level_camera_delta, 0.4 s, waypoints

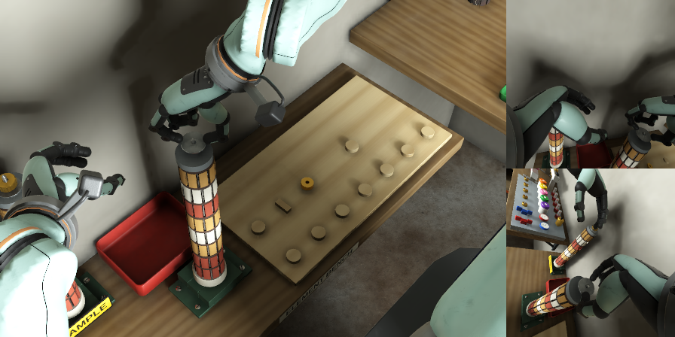R -82 616 522, 0 100 0, -100 0 7, 14, tips 13 20 91, 14 56 92, 6 37 53. L -175 568 447, 51 57 64, 78 1 -63, 40, tips 13 -13 104, 18 -65 105, 4 -66 105. Base. Camera 949, -1 79 62, 100 2 0

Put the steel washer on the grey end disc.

R501503499500500500486t500504498i501492497m500500500 L500500500500500500501t500501499i500500500m500500500 B500500500
